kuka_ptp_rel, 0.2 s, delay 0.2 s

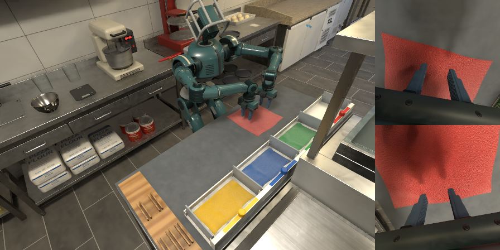R joints 93 27 -97 96 -88 85 158, 465 -87 57, 0 -1 -100, 100 0 0, 40. L joints 87 27 -90 94 -92 89 156, 472 86 53, -1 0 -100, 100 -1 -1, 40. Torso joints 353. Base. Camera 1039 -942 876, -62 44 -65, 64 76 -9

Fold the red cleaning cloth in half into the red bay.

R: PTP_REL {A1 -1.17, A2 -0.23, A3 -0.61, A4 -0.46, A5 -1.10, A6 -1.05, A7 -0.06}
L: PTP_REL {A1 -1.11, A2 -0.12, A3 -0.60, A4 -0.38, A5 -1.03, A6 -1.07, A7 -0.14}
